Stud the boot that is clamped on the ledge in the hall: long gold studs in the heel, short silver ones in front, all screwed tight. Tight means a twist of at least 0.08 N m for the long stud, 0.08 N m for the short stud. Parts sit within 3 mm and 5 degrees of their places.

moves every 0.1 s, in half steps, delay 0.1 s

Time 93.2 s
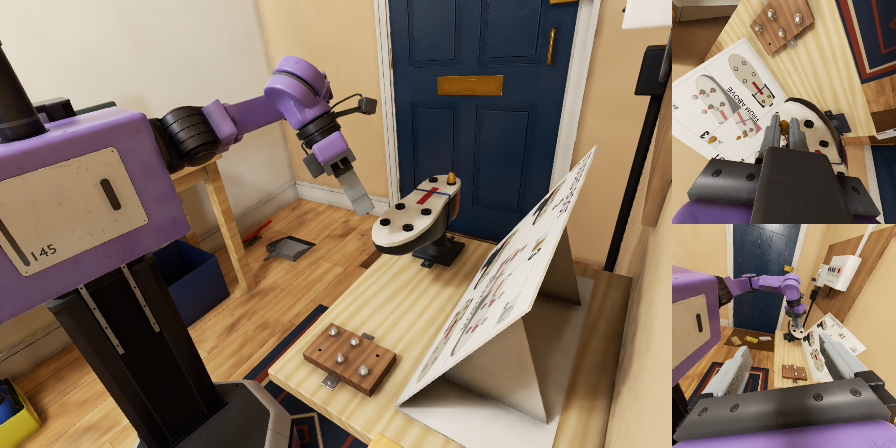C530 R411531326566516573572459444094e292536288 L503574388540589478471535589014e473547482

L557504563459386519500
L557504563457386518500
L558504565457386516500e478516526
L558504567457386518500
L558506567461388519500
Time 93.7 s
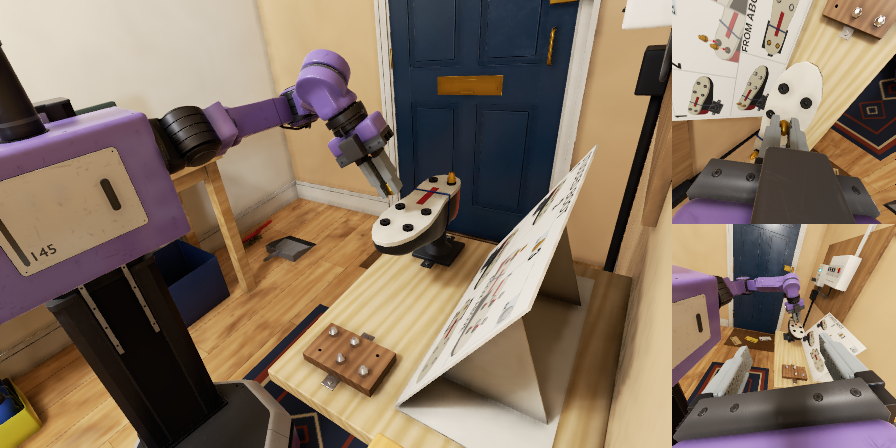C530 R411531326566516573572459444094e292536288 L516574403543589485413546518014e468552488

L556506570466388527500
L554506572471388537500
L554506574478388546500
L554508574484392549500
L552506572490398547500
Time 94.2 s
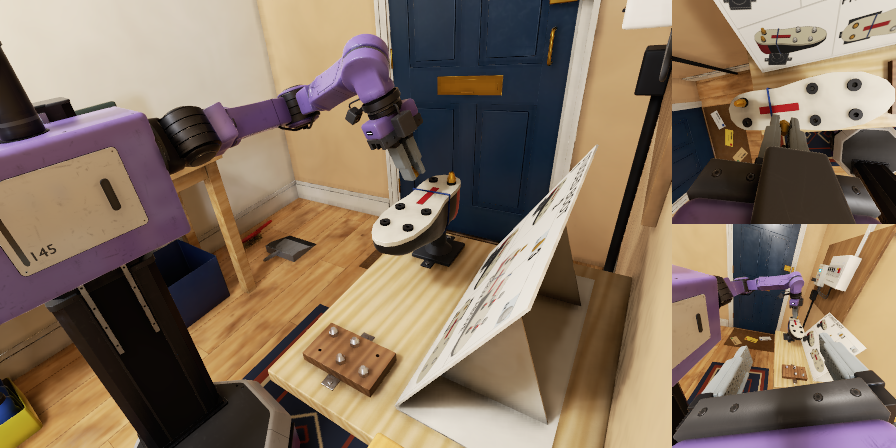C530 R411531326566516573572459444094e291536288 L529575420526596496428517432014e470550486

L550506568494410543500
L541502557497432530500
L532502542499456518500
L518502523
L507502509502492502500
